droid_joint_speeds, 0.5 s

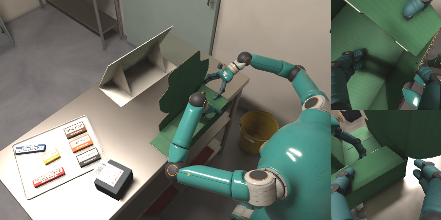R joints 67 66 -23 107 103 -56 73, 558 -112 67, 28 81 -52, 89 -42 -18, 115, tips 0 -70 144, 12 62 147, -12 62 147. L joints 87 41 -34 109 84 -94 112, 472 -9 37, 0 -49 -87, -81 -51 29, 91, tips 0 56 145, 12 -51 147, -12 -53 144. Torso joints 362. Base. Camera 63 755 1158, 41 -45 -79, -74 -67 0

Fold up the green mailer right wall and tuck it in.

[0.18, 0.16, -0.18, 0.22, -0.37, -0.03, 0.67, 0.37, 0.000, 0.025, 0.001, 0.000, -0.020, 0.000, 0.000, -0.025, 0.000, 0.00, 0.00, 0.00, 0.00, 0.00, 0.00, 0.00, 0.31, 0.000, 0.000, 0.000, 0.000, 0.000, 0.000, 0.000, 0.000, 0.000, -0.001, 0.000, 0.000, 0.000]
